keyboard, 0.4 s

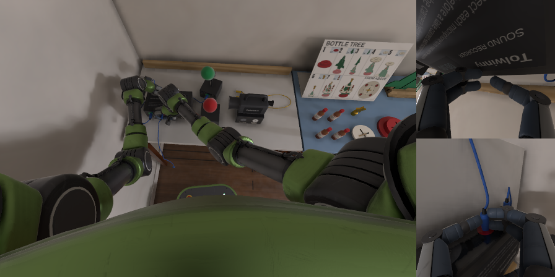R -257 814 443, -65 75 4, -75 -66 3, 6, tips 0 -13 128, 12 11 129, -12 10 129. L -243 773 592, 56 77 32, -69 22 69, 13, tips 0 16 129, 12 -14 130, -12 -14 131. Base. Camera 850, 0 93 37, 100 0 0

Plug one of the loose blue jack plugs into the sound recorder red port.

R> x6 L> z7 thumb 0 1 1
